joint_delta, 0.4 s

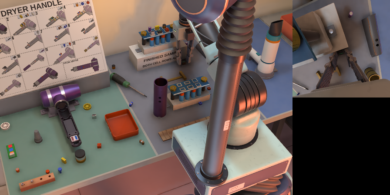R joints -5 60 -31 80 36 50 -32, 601 -141 32, 1 0 -100, -8 -100 0, 30. Torso joints 345. Base. Camera -633 562 1125, 67 -29 -68, -39 -92 0

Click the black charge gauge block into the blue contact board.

R502505504500502493498500 B500500500
